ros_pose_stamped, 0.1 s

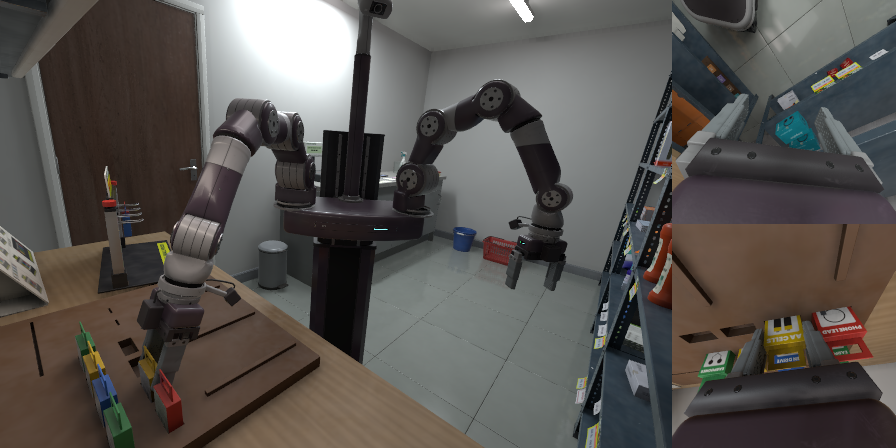R 572 -366 58, 24 -25 -94, 72 70 0, 51. L 322 433 115, 0 0 -100, 0 100 0, 94. Base. Camera 989 -123 438, -96 7 -28, 5 100 7
right_pose: {position: {x: 0.5718, y: -0.3662, z: 0.0580}, orientation: {x: 0.383, y: 0.906, z: -0.071, w: 0.164}}
right_gripper: {position: 0.0513}
left_pose: {position: {x: 0.3222, y: 0.4329, z: 0.1152}, orientation: {x: 0.000, y: -1.000, z: 0.001, w: 0.001}}
left_gripper: {position: 0.0940}
base: {forward: 0.0000, left: 0.0000, turn_left: 0.000}

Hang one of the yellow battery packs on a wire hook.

right_pose: {position: {x: 0.5720, y: -0.3657, z: 0.0680}, orientation: {x: 0.383, y: 0.907, z: -0.071, w: 0.163}}
right_gripper: {position: 0.0454}
left_pose: {position: {x: 0.3224, y: 0.4327, z: 0.1153}, orientation: {x: 0.000, y: -1.000, z: 0.001, w: 0.001}}
base: {forward: 0.0000, left: -0.0001, turn_left: 0.000}
